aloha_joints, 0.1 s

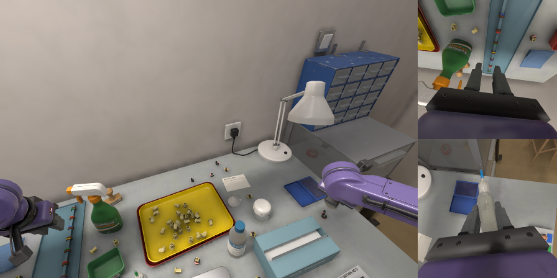R joints 127 78 44 120 -96 -98 -51, 496 -439 147, 36 -48 -80, -79 -61 0, 34. L joints 119 94 63 127 -77 -95 79, 445 395 161, 32 9 -94, -27 96 0, 27. Torso joints 689. Base. Camera 137 -6 669, 80 -6 -60, -7 -100 0
[2.074, 1.639, 1.092, 2.216, -1.344, -1.656, 1.377, 0.29, 2.210, 1.354, 0.763, 2.099, -1.684, -1.703, -0.894, 0.37, 0.689, 0.000, 0.000, 0.000]

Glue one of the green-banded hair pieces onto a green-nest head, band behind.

[1.967, 1.602, 0.956, 2.128, -1.590, -1.394, 1.343, 0.29, 2.210, 1.353, 0.763, 2.099, -1.683, -1.704, -0.893, 0.35, 0.689, 0.000, 0.000, 0.000]
